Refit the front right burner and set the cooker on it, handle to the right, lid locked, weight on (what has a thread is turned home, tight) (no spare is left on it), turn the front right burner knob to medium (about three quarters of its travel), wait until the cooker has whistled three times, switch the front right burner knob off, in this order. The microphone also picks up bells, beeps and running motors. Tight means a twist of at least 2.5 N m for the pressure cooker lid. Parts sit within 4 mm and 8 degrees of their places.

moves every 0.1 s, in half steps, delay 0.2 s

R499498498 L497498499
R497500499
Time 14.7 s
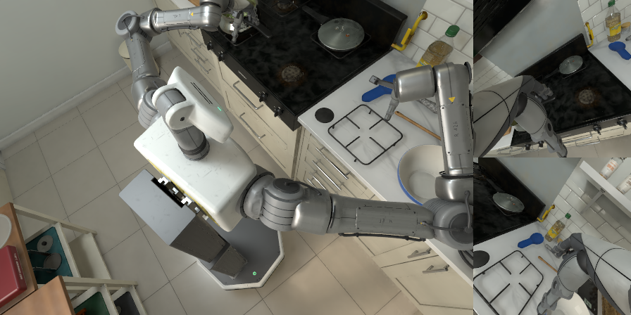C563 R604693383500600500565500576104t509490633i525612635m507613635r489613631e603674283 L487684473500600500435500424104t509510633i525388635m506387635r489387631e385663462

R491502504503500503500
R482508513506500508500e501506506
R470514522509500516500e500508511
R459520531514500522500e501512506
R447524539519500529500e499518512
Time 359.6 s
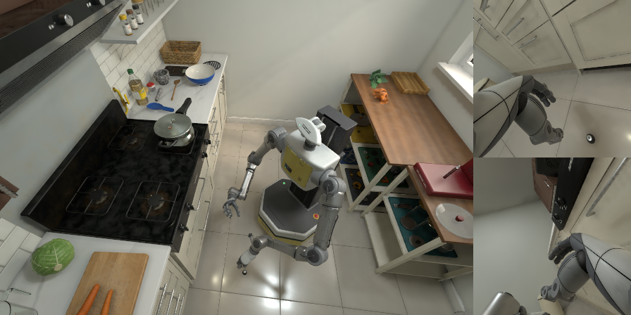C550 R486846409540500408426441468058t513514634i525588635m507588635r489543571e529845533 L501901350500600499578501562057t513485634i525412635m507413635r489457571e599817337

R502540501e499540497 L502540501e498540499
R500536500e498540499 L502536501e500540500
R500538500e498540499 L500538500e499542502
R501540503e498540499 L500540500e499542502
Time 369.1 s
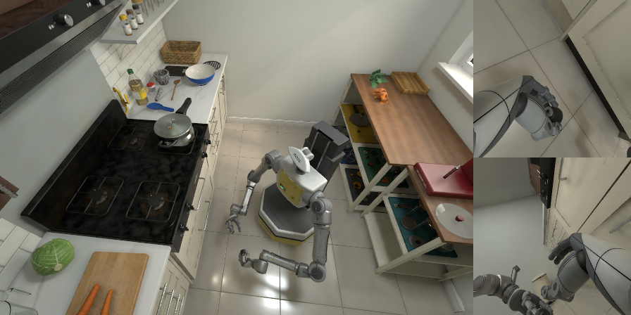C550 R489903403540500408426441468056t513515634i525587635m507587635r489543571e531903527 L499922372474534590550425543030t515474634i526429635m507427635r489454560e611861326

R515516470499502502500 L499460522536488502500t501489498
R515516470 L499460522535488500500t501489498
R515514470 L498466519529488499500t501489498
R512514472 L500474515522492501500t501489498
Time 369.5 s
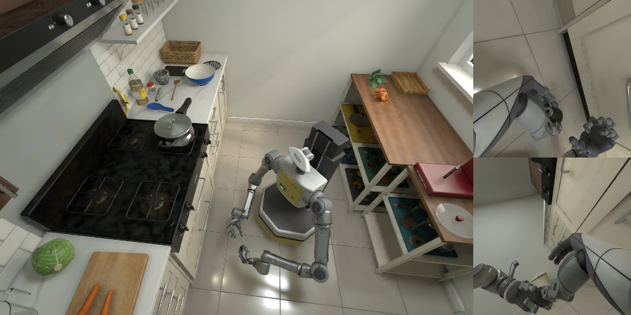C550 R492907396539499408426441469056t513515634i525587635m507587635r489543571e533905520 L498913377465509593547416526030t515474634i526429635m507427635r489454560e615863326

R507508483 L501486509513496501500t501489498
Lt501489498
Lt501488498
Lt501488498
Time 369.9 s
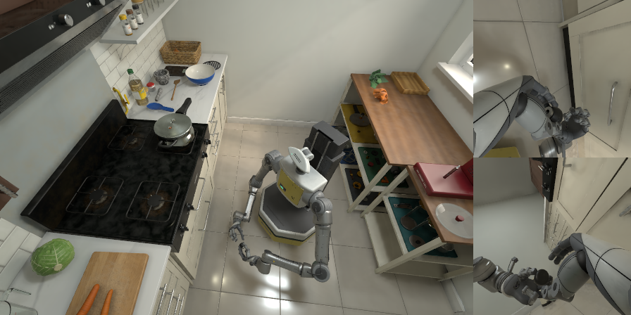C550 R493909392539500408426441469056t513515634i525587635m507587635r489543571e533905517 L498909379461500592546413519030t515474634i526429635m507427635r489454560e616865327

Lt501489498
Lt501489497
Lt501489497
Lt501489498
R501498498t500502500i500498500m500498500 Lt501489498
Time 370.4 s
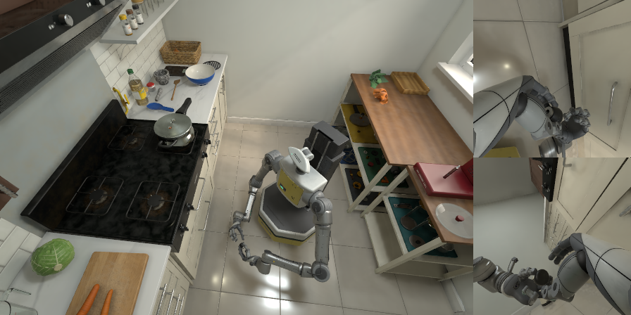C550 R493909392539500408426441469056t513515634i525587635m507587635r489543571e533905517 L498909379461500592546413519030t515474634i526429635m507427635r489454560e616865327

R506498487t500501500i500499500m500499500 Lt501489498
R510498476t500505500i500498500m500498499r500500499 Lt501488498
R511498470t500501500m500498500r501500500 Lt501488498
R511498470i501500500m500499500r500500501 Lt501489498
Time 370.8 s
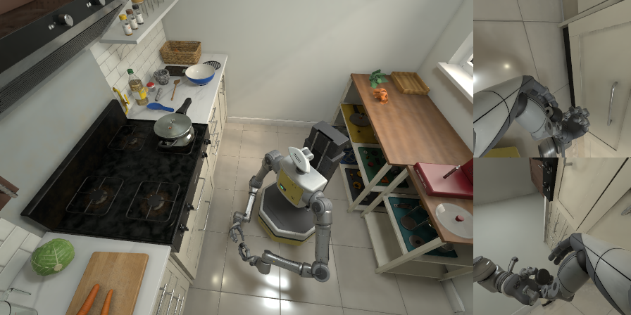C550 R495909389539500408426441469051t513518634i525586635m507585635r489543571e534906514 L498909379461500592546413519030t515474634i526429635m507427635r489454560e616865327

R513498471t500504500i500498500m500497500r500500499 Lt501489497
R511498474t500501500i500499500m500499500r499500500 Lt501489497
R507498483t500501500m500499500e494498489 Lt501489498
Ri500498500r500500501e492496499 Lt501489498
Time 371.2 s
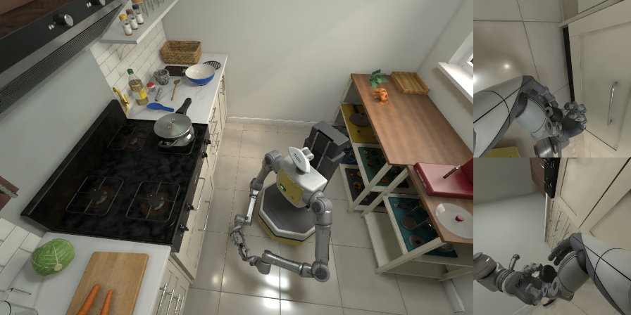C550 R497909383539500408426441469048t513519634i525584635m507583635r489543571e535906509 L498909379461500592546413519030t515474634i526429635m507427635r489454560e616865327

Lt501489498
Ri500499500 Lt501488498
Lt501488498
Lt501489498
Rt500501500i500499500m500498500 Lt501489498
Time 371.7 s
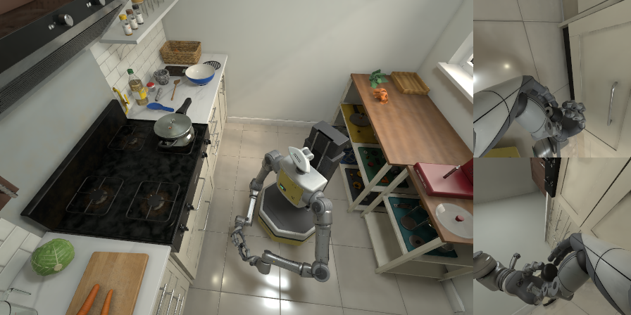C550 R497909382539500408426441469047t513519634i525583635m507582635r489543572e534906509 L498909379461500592546413519030t515474634i526429635m507427635r489454560e616865327

Rt501504500i500495500m500495500 Lt501489497
R498498499 Lt501488498
Rt501504500i500496500m500495500 Lt501488498
Rt501503500i500496500m500495500 Lt501489498
Rt500503500i500496500m500495500 Lt501489497
Rt500499500i500496500m500495500 Lt501488497
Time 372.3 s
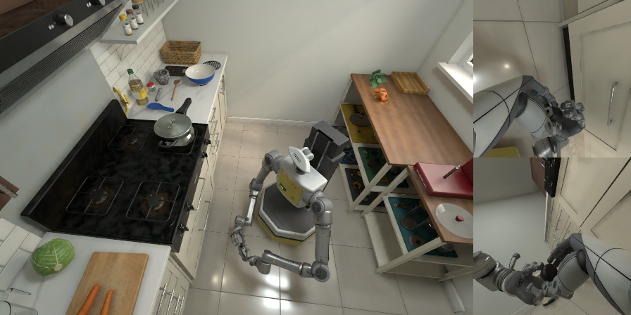C550 R497909382539500408426441469038t514523634i525577635m507576635r489543572e534906509 L498909379461500592546413519030t515474634i526429635m507427635r489454560e616865327

Rt500498500i500496500m500495500 Lt501488497
Ri500496500m501500500 Lt500489498
Ri500496500m500501500 Lt500489498
Rt500501500i500501500m500499499 L500496500t500489498
Rt500506499i500499499m500496499r500500499 Lt501488498
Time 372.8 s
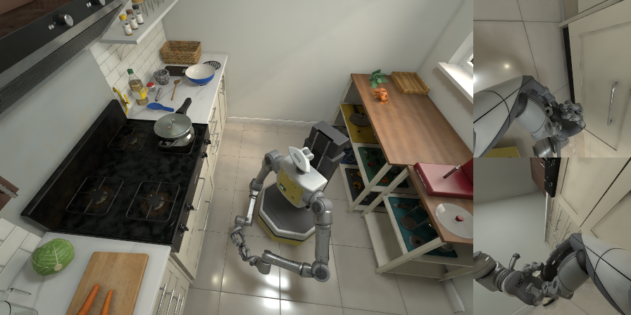C550 R497909382539500408426441469034t514522634i526571635m507573636r489543572e534906509 L498910379461500592546413519030t515474634i526429635m507427635r489454560e616865327

Rt501509499i499497499m500494499r500500497 Lt501488498
Rt500508499 Lt500488498
Rt500507499i499496499r500500497 Lt500488497
Rt500507499m500494498r500500497 Lt500488497
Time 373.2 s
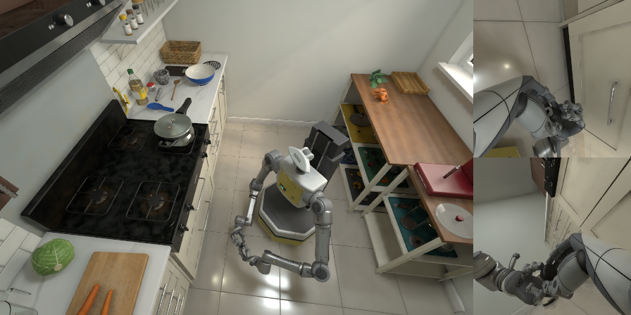C550 R497909382539500408426441469031t514524634i525572635m507571636r489544569e534906509 L498909379461500592546413519030t515474634i526429635m507427635r489454560e616865327

Rt500508499r500500497 Lt500488497
Rt500508499i500496499r500500497 Lt500489498
Rt500508499r500501497 Lt500489498
Rt500508498m499494498r500501497 Lt500488498
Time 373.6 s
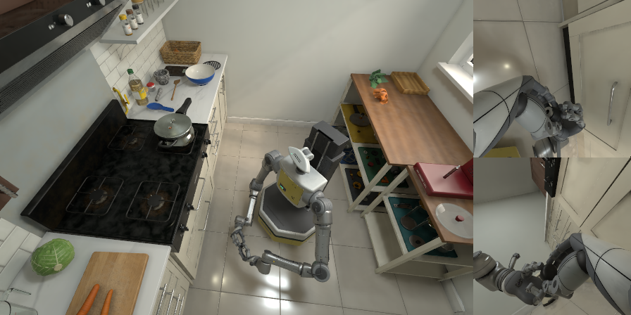C550 R497909382539500408426441469031t514524634i525572635m507571636r489544565e534906509 L498909379461500592546413519029t515474634i526429635m507427635r489454560e616865327

Rt500509498r500501497 Lt500488497i499505499
Rt500509498 Lt500488497
Rt500509498i499495499r500501498 Lt500488497
Rt500509498 Lt500491498i499504499m500504499
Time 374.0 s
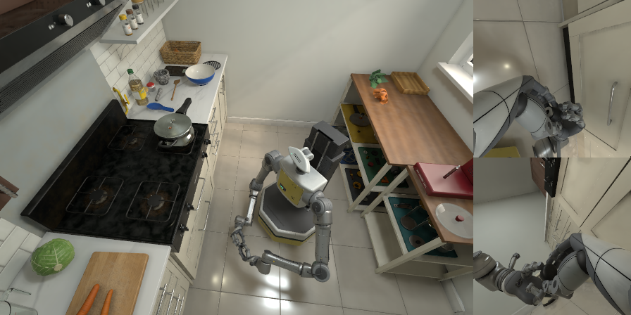C550 R497909382539500408426441469031t514524634i526572635m507571636r489545562e534906509 L498909379461500592546413519030t515474634i526429635m507427635r489454560e616865327

Rt500509498r500502499 Lt500497500i500502500m500501500
Rt500509498 Lt500501500i500499500m500500499
Rt500510498m500493497 Lm500499500
Rt500510498 Lt500501500i500499500
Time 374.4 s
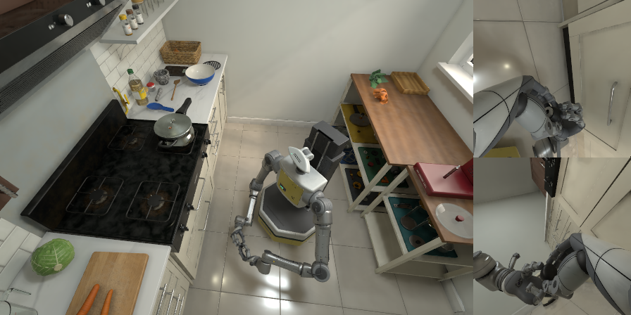C550 R497909382539500408426441469030t514524634i525571635m506571636r489547560e534906509 L498909379461500592546413519031t514475634i526428636m507426635r489454560e616865327

Rt500510499 Li500499500m500499500
Rt500510498m500494498 Lt500503500i500497500m500497500
Rt500511498 Lt499506500i500492500m500492500r500501503
Rt500511498 Lt499507500i500490500m500491500r500501506
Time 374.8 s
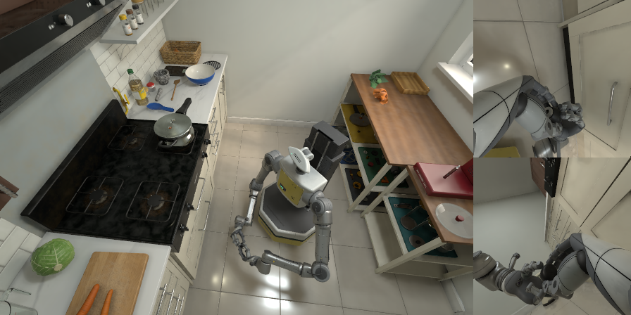C550 R497909382539500408426441469030t514524634i525571635m507570635r489547560e534906509 L498909379461500592546413519035t514476634i526426636m507424635r489454560e616865327

Rt500511498 Lt499504500m500494500r500501506
Rt500511498 Lt500501500r500501506
Rt500511498 Lr500501505
Rt499511498 L503498499r500501504
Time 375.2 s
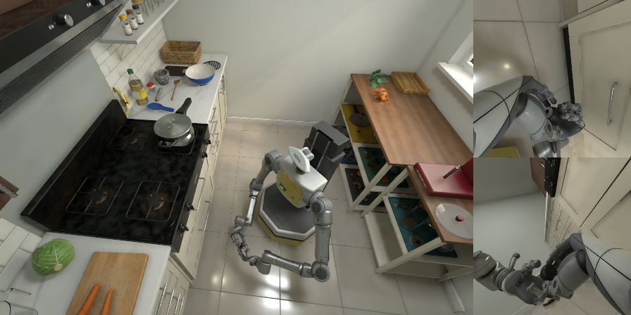C550 R497909382539500408426441469030t514524634i525571635m507570635r489547560e534906509 L498909379461500592546413519050t513482634i526417636m507416636r489455568e616865327

Rt499511498 L511498479r500501502
Rt499511498 L520498452
Rt499511498 L528498436
Rt499511498 L530498430
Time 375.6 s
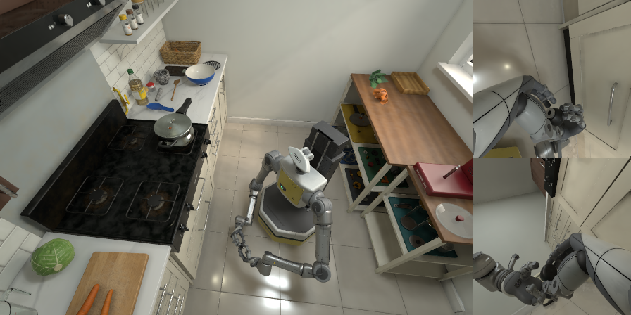C550 R497909382539500408426441469030t514524634i525571635m507570635r489547560e534906509 L501909372461500592546413519050t513482634i526416636m507416636r489457571e619863326

Rt499511498 L531498428
Rt499511498 L530498430
Rt499511498 L526498439
Rt499511498 L521498450
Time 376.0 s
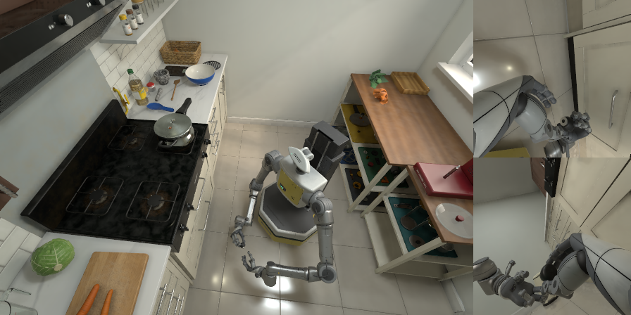C550 R497909382539500408426441469030t514524634i525571635m507570635r489547560e534906509 L508909357460500592546413519050t513482634i526416636m507416636r489457571e625861325

Rt499511498 L512498472
Rt499511498
Rt499511498
Rt499511498
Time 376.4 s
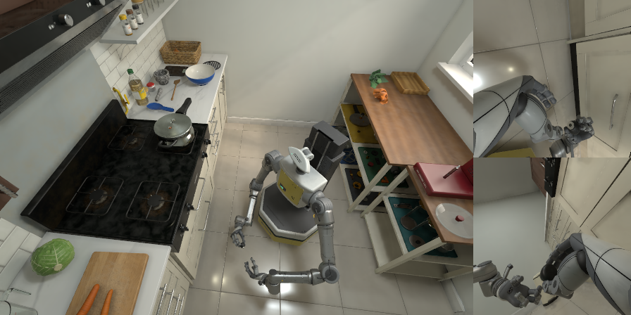C550 R497909382539500408426441469030t514524634i525571635m507570635r489547560e534906509 L510909352461500592546413519050t513482634i526416636m507416636r489457571e627861325

Rt499511498
Rt499511498
Rt499511498i500496499
R499494502t499511498 L500494500
R499486502t498511498e500488500 L500486500e496484498
R502478501t498511498e501478498 L500478500e496474498
R502472501t498511498e501470498 L500470500e497472501
R500466500t498511498e498466499 L502466501e499468502
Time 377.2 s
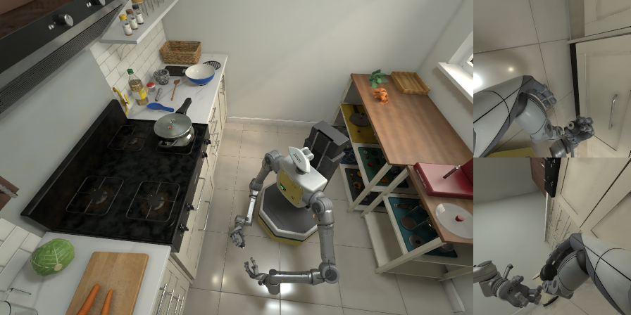C550 R497907382539500408426441469030t514524634i526571635m507570635r489547560e534903509 L510907351461499592546413519050t513482634i526416636m507416636r489457571e626857324

R499456502t498511498e498460499 L501456503e498460499
R499450502t498511498e499458502 L501450503e498456499
R500446500t498511498e499458502 L500446500e499454497
R502448501t498511498e499458502 L500450500e498456499
